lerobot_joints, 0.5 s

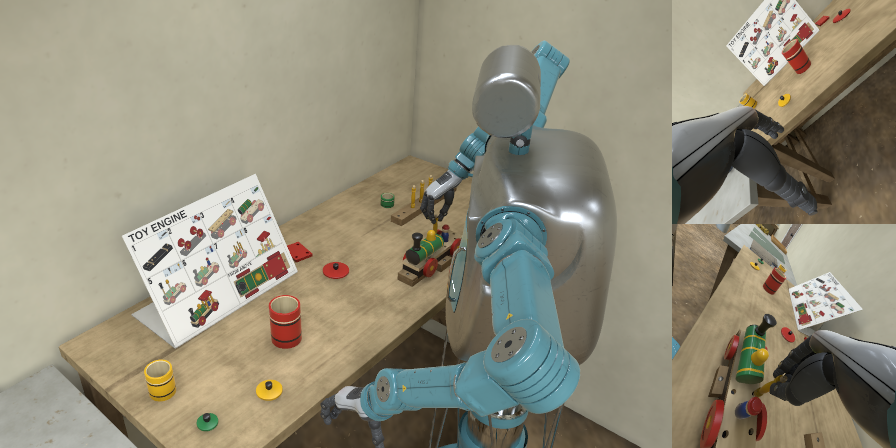R joints 40 117 -94 134 25 4 36, 216 -397 131, 4 2 -100, 85 53 4, 6, tips 15 35 124, 21 56 126, 4 55 125. L joints 45 103 -88 131 36 -14 36, 285 376 108, 1 0 -100, -89 45 -1, 96, tips 15 12 123, 21 -106 124, 4 -106 125. Torso joints 382. Base. Camera 118 1194 1092, 20 -82 -53, -97 -23 -1
{"right_j1.pos": 40.0, "right_j2.pos": 117.3, "right_j3.pos": -93.6, "right_j4.pos": 133.8, "right_j5.pos": 25.4, "right_j6.pos": 3.5, "right_j7.pos": 36.4, "right_grip.pos": 6, "right_thumb_x.pos": 14.5, "right_thumb_y.pos": 34.9, "right_thumb_z.pos": 124.3, "right_index_x.pos": 20.7, "right_index_y.pos": 56.5, "right_index_z.pos": 125.9, "right_middle_x.pos": 3.7, "right_middle_y.pos": 54.7, "right_middle_z.pos": 125.4, "left_j1.pos": 44.8, "left_j2.pos": 103.0, "left_j3.pos": -87.5, "left_j4.pos": 130.7, "left_j5.pos": 35.7, "left_j6.pos": -14.2, "left_j7.pos": 36.1, "left_grip.pos": 100, "left_thumb_x.pos": 15.2, "left_thumb_y.pos": 12.0, "left_thumb_z.pos": 123.1, "left_index_x.pos": 21.2, "left_index_y.pos": -105.7, "left_index_z.pos": 124.2, "left_middle_x.pos": 4.1, "left_middle_y.pos": -106.2, "left_middle_z.pos": 125.3, "t1.pos": 382.0, "forward.pos": 0.0, "left.pos": 0.0, "turn_left.pos": 0.0}

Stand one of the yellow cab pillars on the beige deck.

{"right_j1.pos": 47.4, "right_j2.pos": 115.5, "right_j3.pos": -101.6, "right_j4.pos": 132.1, "right_j5.pos": 24.9, "right_j6.pos": 3.9, "right_j7.pos": 33.7, "right_grip.pos": 0, "right_thumb_x.pos": 16.2, "right_thumb_y.pos": 41.2, "right_thumb_z.pos": 122.6, "right_index_x.pos": 20.3, "right_index_y.pos": 50.6, "right_index_z.pos": 124.5, "right_middle_x.pos": 3.7, "right_middle_y.pos": 54.4, "right_middle_z.pos": 125.3, "left_j1.pos": 44.8, "left_j2.pos": 103.0, "left_j3.pos": -87.5, "left_j4.pos": 130.7, "left_j5.pos": 35.7, "left_j6.pos": -14.2, "left_j7.pos": 36.1, "left_grip.pos": 100, "left_thumb_x.pos": 15.2, "left_thumb_y.pos": 12.0, "left_thumb_z.pos": 123.1, "left_index_x.pos": 21.2, "left_index_y.pos": -105.7, "left_index_z.pos": 124.2, "left_middle_x.pos": 4.1, "left_middle_y.pos": -106.2, "left_middle_z.pos": 125.3, "t1.pos": 382.0, "forward.pos": -0.1, "left.pos": 0.0, "turn_left.pos": 0.0}
